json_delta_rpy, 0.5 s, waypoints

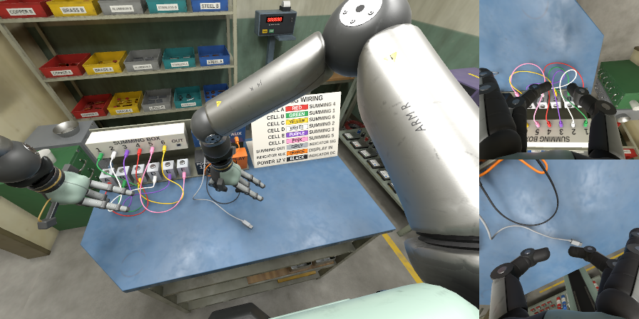R 496 -56 977, 3 -15 -99, -36 -92 13, 26, tips 0 -23 129, 23 103 129, 0 21 130, -23 101 131. L 491 342 1035, 21 -4 -98, 17 98 -1, 24, tips 0 22 144, 23 -101 131, 0 -20 147, -23 -102 129. Base. Camera 134 -13 1515, 68 -13 -72, -19 -98 0

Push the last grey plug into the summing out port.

{"right": {"position": {"x": -51.2, "y": -22.5, "z": -19.9}, "rotation": {"roll": 3.3, "pitch": 12.8, "yaw": 46.0}, "thumb": {"thumb_x": 0.0, "thumb_y": 0.2, "thumb_z": 0.0}, "index": {"index_x": 0.0, "index_y": 0.3, "index_z": -0.3}, "middle": {"middle_x": 0.0, "middle_y": 0.2, "middle_z": 0.1}, "ring": {"ring_x": 0.0, "ring_y": 2.9, "ring_z": -2.9}}, "left": {"position": {"x": -0.1, "y": -0.2, "z": 0.1}, "rotation": {"roll": 0.1, "pitch": 0.0, "yaw": 0.0}, "thumb": {"thumb_x": 0.0, "thumb_y": 0.8, "thumb_z": 0.4}, "index": {"index_x": 0.0, "index_y": -1.7, "index_z": -0.9}, "middle": {"middle_x": 0.0, "middle_y": -0.4, "middle_z": 0.1}, "ring": {"ring_x": 0.0, "ring_y": 0.1, "ring_z": 0.1}}, "base": {"forward": 0.0, "left": 0.6, "turn_left": 0.0}}
